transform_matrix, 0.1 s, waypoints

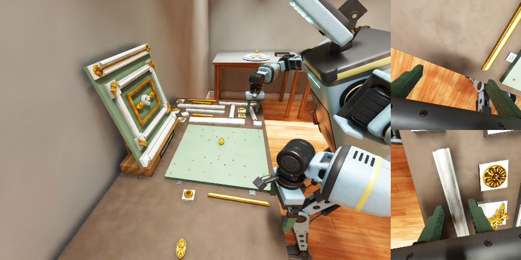R 362 -330 36, 0 0 -100, 99 16 0, 43. L 299 452 97, 0 0 -100, 19 -98 0, 110. Base. Camera 441 850 623, 22 -81 -54, -97 -24 -5
right matrix: -0.160 0.987 0.002 0.362 0.987 0.160 -0.001 -0.330 -0.002 0.001 -1.000 0.036; gripper: 0.043
left matrix: 0.981 0.195 -0.003 0.299 0.195 -0.981 0.001 0.452 -0.003 -0.001 -1.000 0.097; gripper: 0.110
base: 0.000 0.000 0.000

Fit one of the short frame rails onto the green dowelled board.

right matrix: -0.160 0.987 0.002 0.361 0.987 0.160 -0.002 -0.330 -0.002 0.002 -1.000 0.030
left matrix: 0.983 0.185 -0.003 0.298 0.185 -0.983 0.005 0.451 -0.002 -0.005 -1.000 0.097
